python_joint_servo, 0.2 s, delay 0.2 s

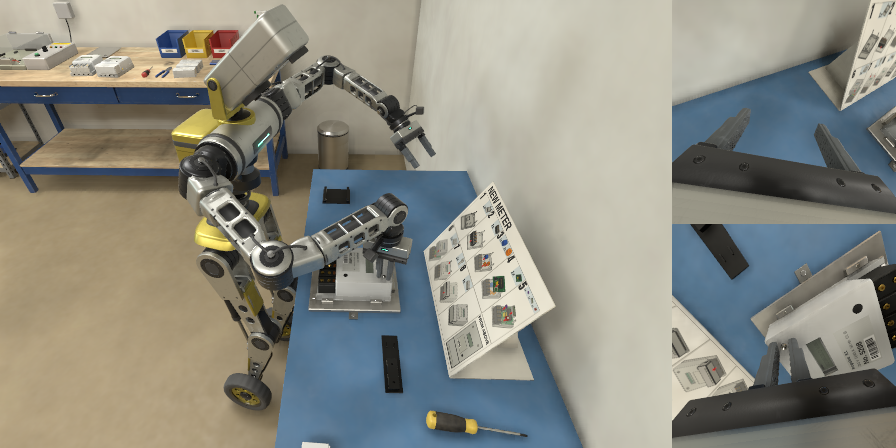R joints 71 34 -69 86 -106 99 143, 501 -170 980, 0 0 -100, -100 8 0, 15. L joints 114 75 -123 109 -98 30 14, 533 304 1062, 69 -32 -65, -42 -91 0, 90. Torso joints 469. Base. Camera 589 -891 1737, -22 74 -64, 96 29 0
right.servo_j([1.247, 0.585, -1.202, 1.504, -1.855, 1.729, 2.496])
right.gripper.move(0.015)
left.servo_j([1.997, 1.308, -2.152, 1.907, -1.716, 0.523, 0.251])
left.gripper.move(0.090)
torso.move(0.469)
base.move(0.000, 0.000, 0.000)

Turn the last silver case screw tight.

right.servo_j([1.287, 0.596, -1.262, 1.502, -1.814, 1.695, 1.641])
